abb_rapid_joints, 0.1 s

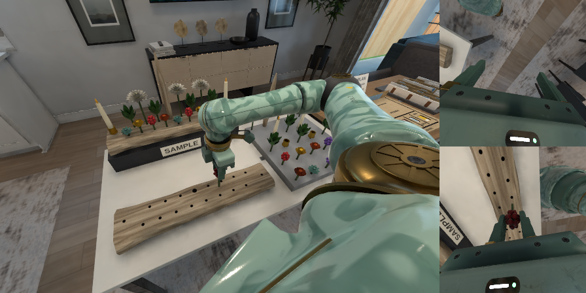R joints 80 68 -88 129 111 -103 24, 348 -279 173, -1 0 -100, -94 34 0, 28. L joints 137 90 -118 122 144 -128 79, 326 424 309, 0 0 -100, 0 100 0, 110. Torso joints 399. Base. Head -43 44. Camera 106 -56 606, 52 -49 -70, -68 -73 0
T_ROB_R: MoveAbsJ [80.1,67.6,-87.5,129.4,111.3,-103.0,24.2], vmax, fine, tool0;
T_ROB_R: g_MoveTo 28.5;
T_ROB_L: MoveAbsJ [136.6,90.1,-117.9,122.5,143.6,-127.9,78.9], vmax, fine, tool0;
T_ROB_L: g_MoveTo 110.0;
Set_torso [399.0];
Set_base [0.0,0.0,0.0];
Set_head [-43.2,44.3];

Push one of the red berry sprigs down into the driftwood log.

T_ROB_R: MoveAbsJ [75.7,66.8,-88.3,127.6,105.0,-98.9,22.1], vmax, fine, tool0;
T_ROB_R: g_MoveTo 24.2;
Set_head [-43.1,44.3];
